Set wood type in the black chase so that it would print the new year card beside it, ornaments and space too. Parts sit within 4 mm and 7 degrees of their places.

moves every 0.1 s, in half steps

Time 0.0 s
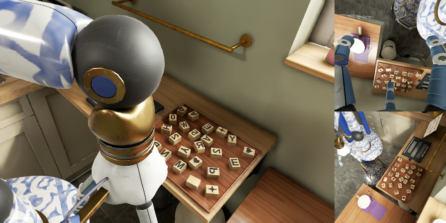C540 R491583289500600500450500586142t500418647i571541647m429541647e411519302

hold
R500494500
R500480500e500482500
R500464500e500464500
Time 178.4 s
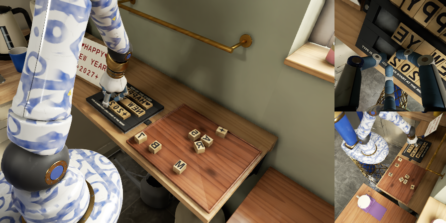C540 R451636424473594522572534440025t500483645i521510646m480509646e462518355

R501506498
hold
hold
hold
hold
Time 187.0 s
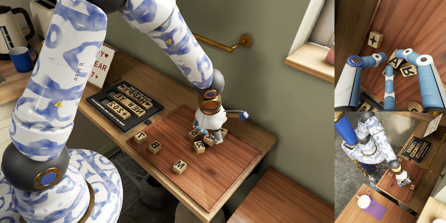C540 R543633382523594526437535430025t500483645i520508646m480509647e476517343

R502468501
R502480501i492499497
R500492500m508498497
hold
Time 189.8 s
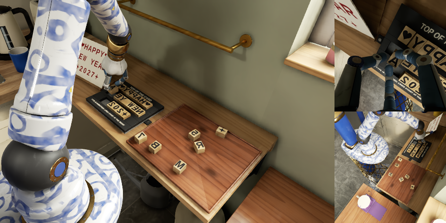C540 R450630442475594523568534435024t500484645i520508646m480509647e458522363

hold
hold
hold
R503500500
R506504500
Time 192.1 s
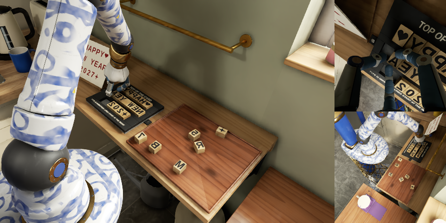C540 R451637442475594524568534435024t500483645i520508646m480508646e461525366

R500496500t500489502i503506500m497505500
R501494498t500489502i505507501m495506501
R501490498i506505501m495505501
R500484500t500498500i503502500m497502500
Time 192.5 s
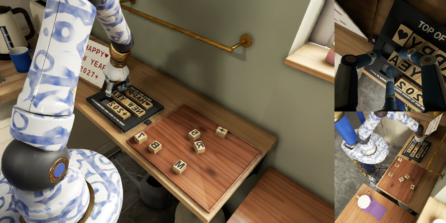C540 R452635442475594524568534435041t500471647i525514647m475514647e460524365

R500476500t500496500i503502500m496502500
R505470497498498499500
R518468486498492499500i502501500
R534470471500486497500
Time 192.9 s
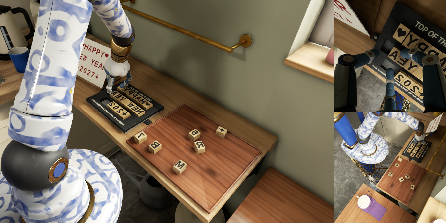C540 R454629440475594522570534437048t500468647i527516647m472516647e460522362

R556480451500478497500
R577490437498470496500
R587496428497466497500
R590498425497464497500
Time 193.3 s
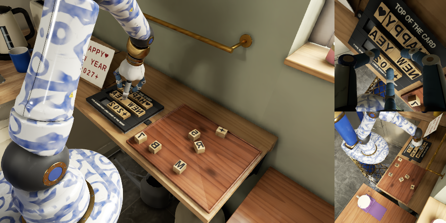C540 R469627426473595516583531454048t500468647i528516647m472516647e465519355

R590500422497464497500
R593500422497464497500
R593500422497464497500
R591500423498464499500
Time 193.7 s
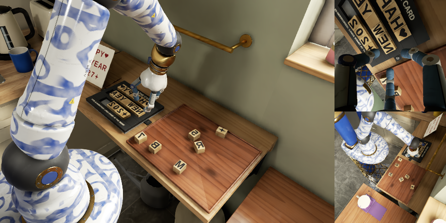C540 R488627409472596508593529476048t500468647i528516647m472516647e473518349

R591500423497464500500
R594502423497462500500
R594500423499462502500e547516477
R594502423499464502500e550518477
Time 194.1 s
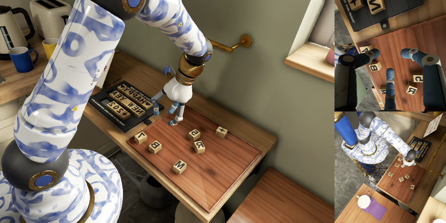C540 R505627395470595500595530498048t500468647i528516647m472516647e481521344

R594504423500464503500
R592510426499464504500
R583516432499468504500
R569518443499474502500
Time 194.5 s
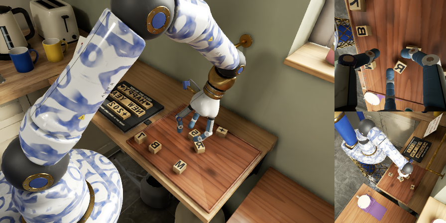C540 R526630377467594492591534524048t500468647i528516647m472516647e492526341

R546516463500482500500
R524512481500490500500
R509508492
hold
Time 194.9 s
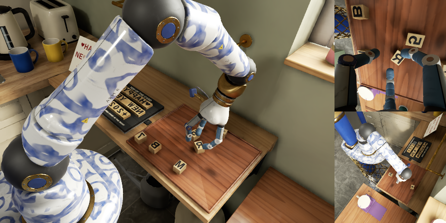C540 R531632373467594489589534529048t500468647i528516647m472516647e496529340

hold
R499498502
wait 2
R500506500
R498514499
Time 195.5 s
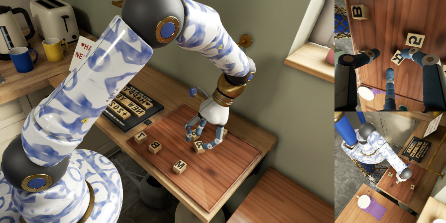C540 R530632373468594489589534529048t500468647i528516647m472516647e496529340

R497522500
R497524500
R498518499
R500508500t500503500i498499500m503499500
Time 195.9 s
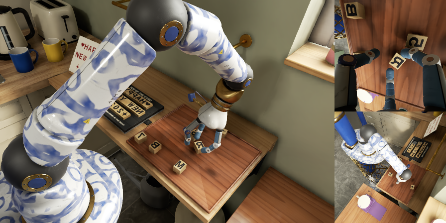C540 R530637373468594489589534529048t500468647i528516647m472516647e497531341

Rt500508500i493496500m508496500
R502500501i495497500m506497500
R503500500t500504499i494497498m506497498
R503500500t500502500i498499500m502499500
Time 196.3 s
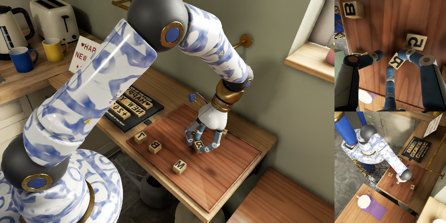C540 R531637373468594489589534529034t500475646i522513646m478513647e497531341

R503498500t500505500i496498500m504498500
Rt500504501
R502498501t500503500i496498500m503498500
R502494501t500501499i497498498m504498498
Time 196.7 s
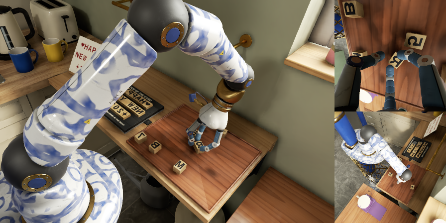C540 R531637373468594489589534529029t500479647i521511647m480511647e498531341

R500482500t500504498i493497497m508496497
R500470500t500503498i493497497m508497496
R500466500
R500468500
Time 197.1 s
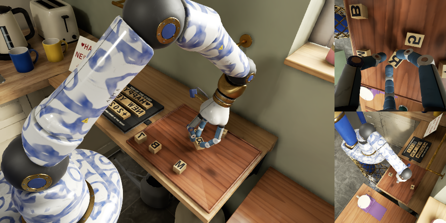C540 R531632373468594489589534529025t500483645i521509646m480509646e496529340

R500480500
hold
hold
hold
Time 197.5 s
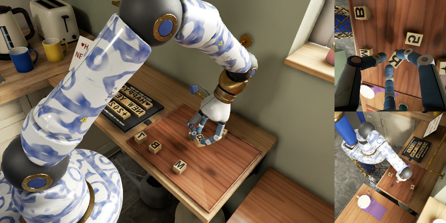C540 R531629373468594489589534529025t500483644i521509646m480508646e495528340

R493496505
R484492512500504500500
R462486531498512499500
R441484549500522497500
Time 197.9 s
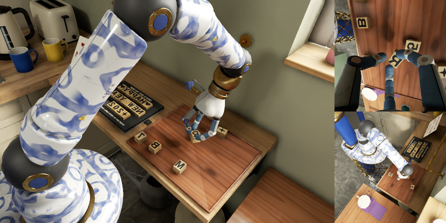C540 R526627378468594491591533524025t500483644i521509646m480508646e492526340

R419486565500528497500
R410488573500532497500
R406494577500534497500
R406498577500534497500
